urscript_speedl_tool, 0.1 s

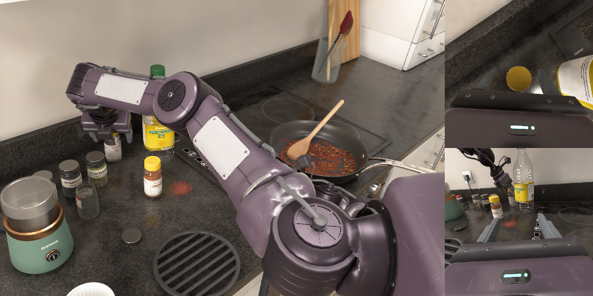R 92 600 761, -87 4 49, 49 0 87, 78. L -248 624 908, -3 86 50, 100 0 5, 78. Camera 1600, 4 57 82, 100 -8 0

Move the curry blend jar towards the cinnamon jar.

speedl(in_tool([0.000, 0.000, 0.000, 0.00, 0.00, 0.00]), a=5) # right
rq_move(74) # right
speedl(in_tool([-0.001, -0.001, -0.014, 0.00, 0.00, 0.00]), a=5) # left
rq_move(74) # left
